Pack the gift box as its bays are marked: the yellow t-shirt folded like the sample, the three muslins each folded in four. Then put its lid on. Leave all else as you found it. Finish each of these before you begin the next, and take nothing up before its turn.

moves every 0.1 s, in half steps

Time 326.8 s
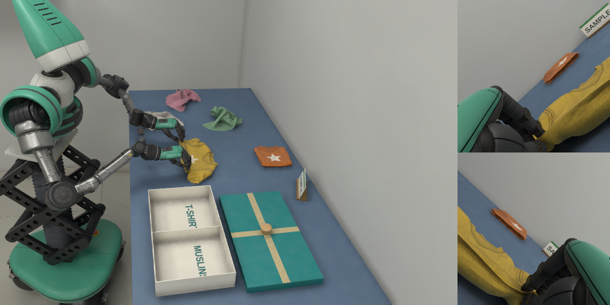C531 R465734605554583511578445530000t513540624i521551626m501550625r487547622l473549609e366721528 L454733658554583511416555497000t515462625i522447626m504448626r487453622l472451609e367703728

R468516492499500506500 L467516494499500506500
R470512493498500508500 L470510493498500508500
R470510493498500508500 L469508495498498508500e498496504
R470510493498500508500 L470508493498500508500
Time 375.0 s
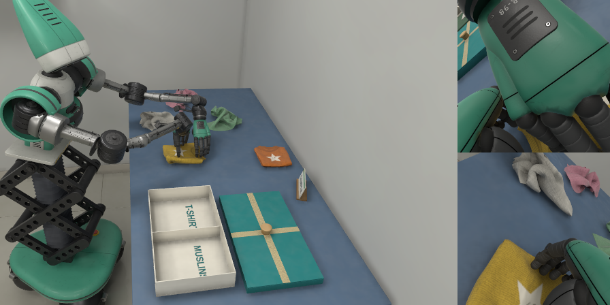C531 R453738645500600500479500598073t515503624i521590625m504591625r488591621l473589609e405688560 L475738648500600500480500598072t515497624i521410625m504409625r488409621l473408608e397699701

R500508500 L500506500
R500508500 L500508500
R500508500 L500506500i499499501
R500508500 L500504500
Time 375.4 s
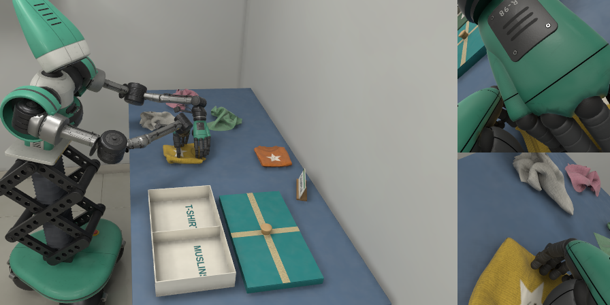C531 R453740645500600500479500598073t515503624i521590625m504591625r488591621l473589609e405689560 L475740648500600500480500598072t515497624i521410625m504409625r488409621l473408608e396699701

Lt500500501
hold
L500504500500500500500
Li500497500r500501500l500501500
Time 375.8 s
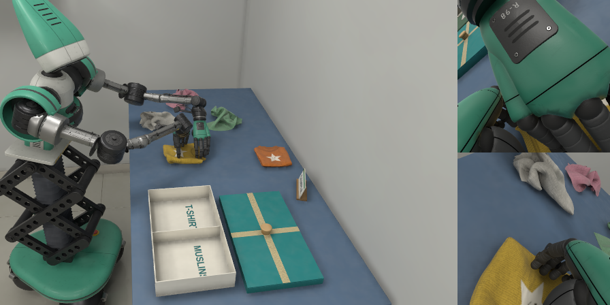C531 R453740645500600500479500598073t515503624i521590625m504590625r488591621l473589609e405689560 L475740648500600500480500598072t515497625i521410626m504409625r488409621l473408608e396699701

Ri500501501 Lt500493500i500501500m500502500r500504500l500503501
L502504501t500485500i500506500m500504500
R500506500 L502506501t501476498i500511500m500507499
Lt501482498m500506499r500503500l499501500
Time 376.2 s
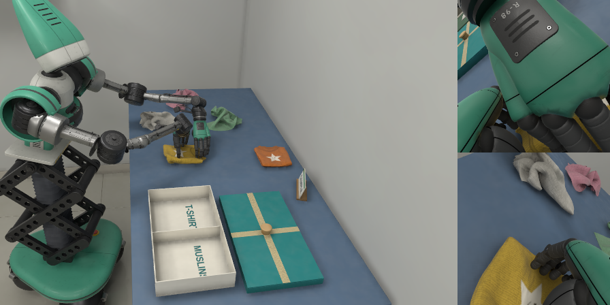C531 R453740645500600500479500598073t515503624i521591626m504591625r488591621l473589609e405689560 L475740648500600500480500598051t516480624i521415626m504415625r488413621l473413610e396699701

R500506500m500501501 Lt500490498i500509499m500507499r500507500l499505500
Lt499498499i500508499m500508500r500511500l499509499
Rt501500500i500500499 Lt499501500r500511500l499508498
Rm500501500 Lt499502501m500505501r500508500l500506498
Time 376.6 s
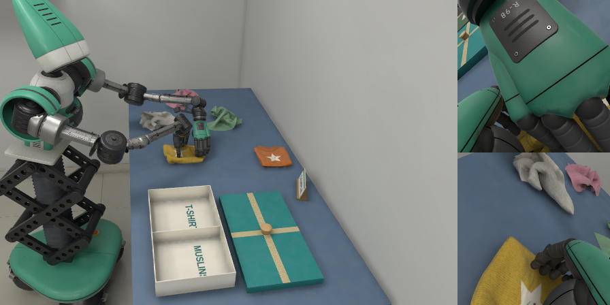C531 R453740645500600500479500598073t515503624i521591626m504590626r488591621l473589609e405689561 L475740648500600499480501598039t516476623i521421625m504423625r488424621l472424609e396699701

R498506499499500502500 Lt500503501m500503500r500505500l500503499
Ri501500500 Li500503500r500504500l500503500
R500506500t501503500i500497500m500498500r500498500l499499500 Lt500499500i500504500m500503500
Rt500505500i500494500m500495500r500495500l499497500 L499506502t501486497i500511499m500506499r500502500
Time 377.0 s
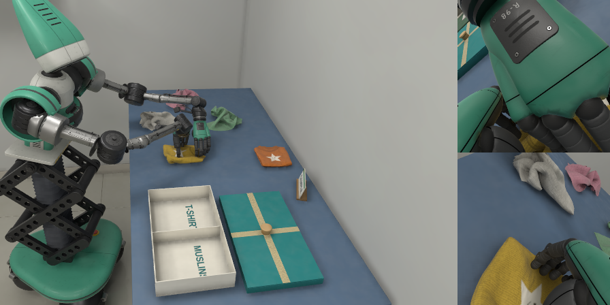C531 R452740645500600500479500598071t515503624i521590625m504590625r488590621l473587610e405689561 L475740648500600499480501598037t516477624i521423625m504426625r488429621l472427609e396699701

R500508500t500505500 Lt502471491i500518497m500509498l500501500
Rt500506500i500494500m500495500r500495500l499500499 L501508503t503463485i499523495m500512497r500503500l500502500
Rt500506500i500494500m500495500r500495500l499502498 Lt503471487i499519495m500511498r500505500l500505500
Rt501506500i500494500m500495500r500495500 Lt502482491i499515495m500510498r500507500l500507500
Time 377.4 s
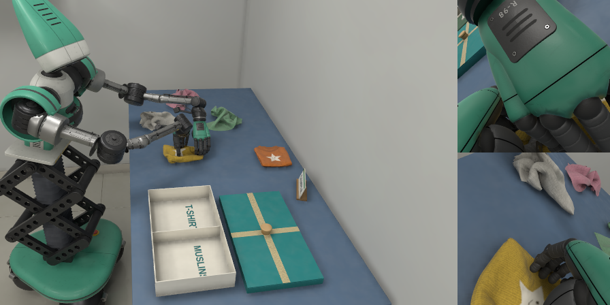C531 R452740645500600500479500598062t514507624i521585625m504584625r488584621l473583611e405689561 L475740648500600499480500598002t517453618i520437623m504436623r488432621l472429609e396700701

Rt501506500i500495500m500495500r500495500l500507498 L502506501t502482491i500516495m501509498r500506500l500507500
Rt501506500i500495500m500495500r500495500 Lt502481490i500518495m501509498r500505500l500505500
Ri500495500r500495500 L502508501t503480489i500519494m501509497r500504500l500504500
R501508498t501506500i500495500m500496500r500495500 Lt502479489m500510497r500504500l500503500
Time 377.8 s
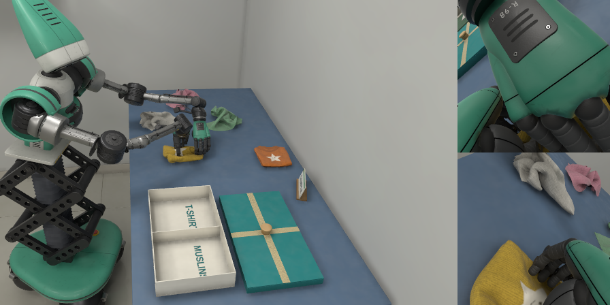C531 R452740645500600500479500598053t514511624i521580625m504579625r488579621l473591609e405689561 L475740648500600499480501598000t517454619i521437624m505439624r488439621l472437609e396700701

Ri500495500m500496500r500495500 Lt502477488i499520493r500504500l500503500
Rt501505500i500495500m500496500r500495500 Lm500510496l500503500
Rt501505500m500496500r500495500 Lt502477487i499521492m500511496
Ri500496500m500496500r500495500 Lt503476486r500502500l501502500
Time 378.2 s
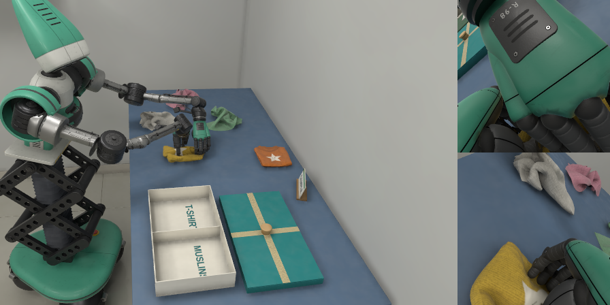C531 R452740645500600500479500598045t514514624i521575625m504574625r488572622l473591609e405689561 L475740648500600499480501598000t517454619i520437625m504440625r488443621l472441609e396700701

Rt501505500i500496500r500495500 L502508501i499522492
R501510498i500496500m500496500r500495500 Lt503475486m501511495l500502500
Rt501505500i500496500m500496501r500495500 Lm501511495r500501500
R501508498i500496500r500495500 Lt504474485i501523491m501511495r500501500l500502500
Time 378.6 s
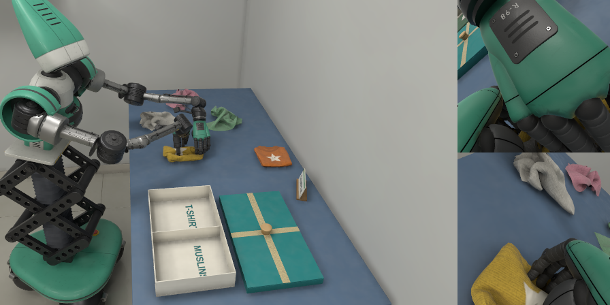C531 R452740645500600500479500598040t514516624i521571625m504570625r488568622l473590609e405689561 L475740648500600499480501598000t516454620i518437625m504441625r488444621l472442609e396700701

Rt501505500i500496500m500496500r500495500 Lm501512495
Rt501505500i500496500m500495500r500495500 Lr500501500
Rt501505500i500496500m500495500r500495500
Rt501505500i500496500m500496500r500495500 Li502524491
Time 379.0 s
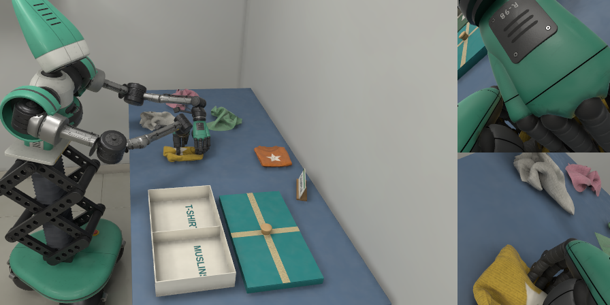C531 R452740645500600500479500598033t514518624i520567625m504565625r488561622l473590609e405689561 L475740648500600499480501598000t516454620i518438625m504442625r488445621l473444609e396700701

Rt501505500i501496500m500495500r500495500 Lt504473485r500501500
Rt501506500i501495500m500495500r499494500
Rt501506500i500495500m500495500r499494500 Lm501512494l500501500
Rt501506500i500495500m500495500r500494499 Lt504472484i503525490r500501500
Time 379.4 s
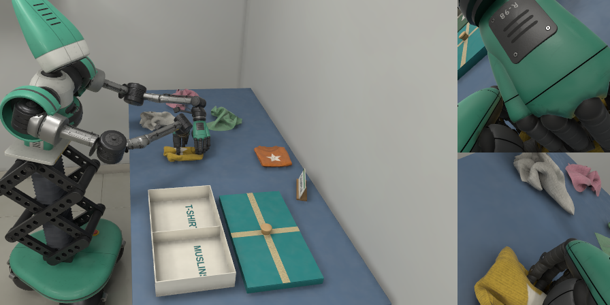C531 R452740645500600500479500598026t514520625i521562625m504561625r487556622l472590609e405689561 L475740648500600499480501598000t516454620i517438625m505442625r488446621l472444609e396700701

Rt501507500i500495500m500495500r500493499
Rt501502500i500495500m500495500r500493499 Lm500513494l500501500
Ri500494500m500494500
Ri500494500m500494500r500495500
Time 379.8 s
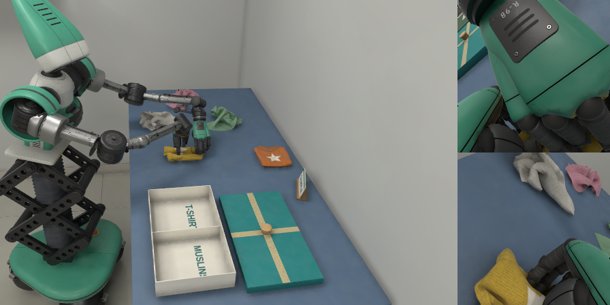C531 R452740645500600500479500598022t514519625i521557626m504556626r487550622l472590609e405689561 L475740648500600499480501598000t516454621i518437626m504442626r488447621l472445609e396699701

Ri500493499m500494499 Lt504472483
Ri500493499m500493499
R502508496i500493499m500493499 Lr500501500
hold
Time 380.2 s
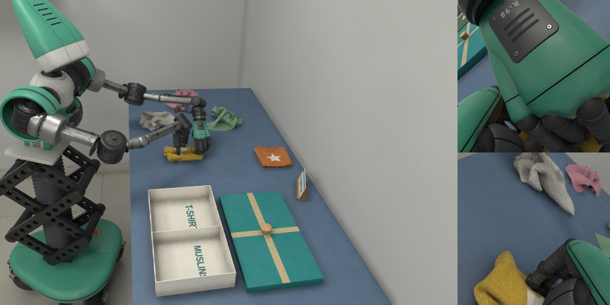C531 R452740645500600500479500598018t514518625i521551626m503550626r487548622l472590609e405689561 L475740648500600499480501598000t517454621i518437626m504442626r488447621l472445609e396700701

R502510496t502513498m501497498
Rt503531492i498488495m501493496l500499500
Rt506545484i498481491m502489494l500498501
Rt506547480i498479488m501488493 L502508501
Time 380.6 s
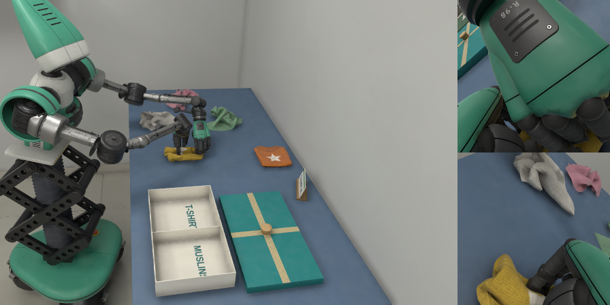C531 R452740645500600500479500598011t513523625i520548625m504549625r487548623l472589609e405689561 L475740648500600499480501598000t517454621i518438626m504442626r488448621l472445609e396700701

Ri499479488m501488493l500498501
Rt507546480m498488494r502494496
Rl501499500
Ri497477488m501487494l501500500
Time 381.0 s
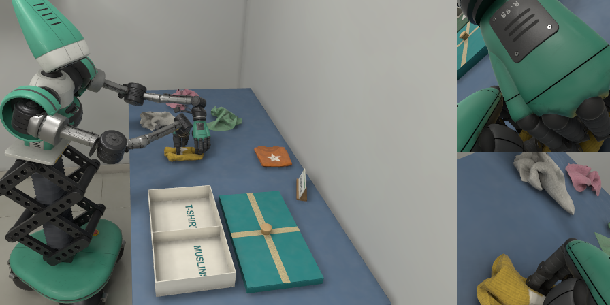C531 R452740645500600500479500598009t513524625i521548625m504548625r488546621l472587610e405689561 L475740648500600499480501598000t517454621i518438626m504442626r488448621l472445609e396699701

Rt507546479r501496498
Rm501487493
R500508500t507547479
Rl500501500
hold
L499510502
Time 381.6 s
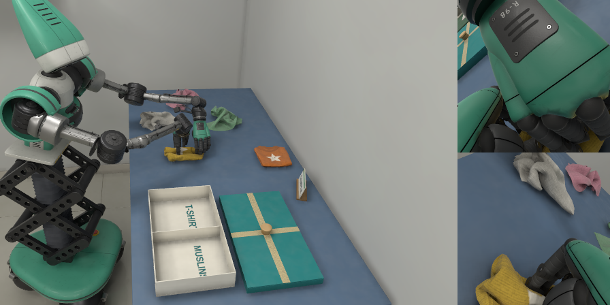C531 R452740645500600500479500598009t513524625i521548625m505548626r488546621l472588610e405689561 L475740648500600499480501598000t517454621i518438626m504442626r488448621l472445609e396699701

hold
L502508501
R501510498 L502508501
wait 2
R500508500
L500510500
hold
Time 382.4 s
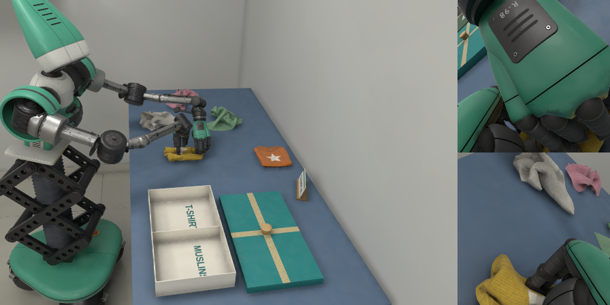C531 R452740645500600500479500598009t513524625i521548625m505548626r488546621l472588610e405689561 L475740648500600499480501598000t517454621i518438626m504442626r488448621l472445609e396700701

hold
hold
R501510498 L501508503
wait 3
R500496500 L502498501
R498486499 L502486501
R500478500 L502476501
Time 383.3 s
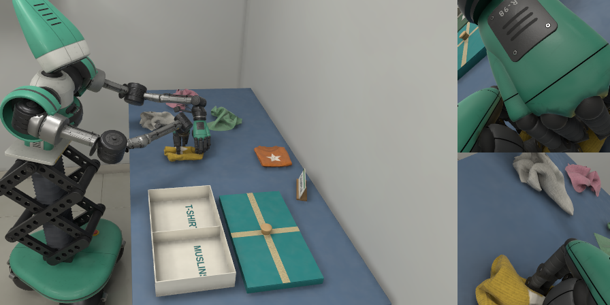C531 R452739645500600500479500598009t513524625i521548625m505548626r488547621l472588610e405689560 L475739648500600500480500598000t517454621i518437626m504442626r488448621l472445609e396699701

R498472499 L500470500
R498468499 L500470500
R498468499 L500470500
R500470500500502500500t507547478 L500470500
